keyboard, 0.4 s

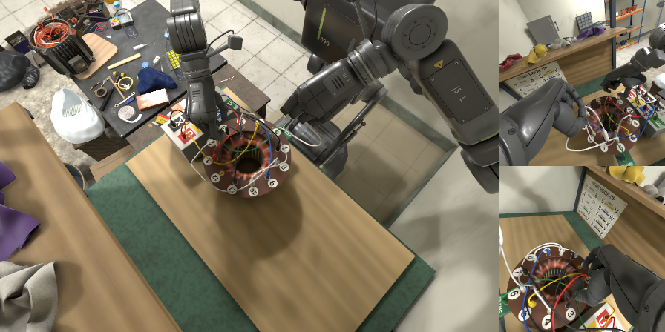R -78 558 326, 30 95 -7, -14 -2 -99, 14, tips 17 27 106, 17 67 108, 7 44 74, -10 40 67, -21 39 59. L 73 430 293, -37 91 18, 73 17 66, 0, tips 18 -39 107, 19 -51 108, 7 -45 63, -10 -43 56, -22 -42 51. Base. Camera 832, -2 93 37, 100 2 0

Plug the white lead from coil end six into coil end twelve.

R> a61 f2 s28 i1 q4 l2 L> a75 f11 s35
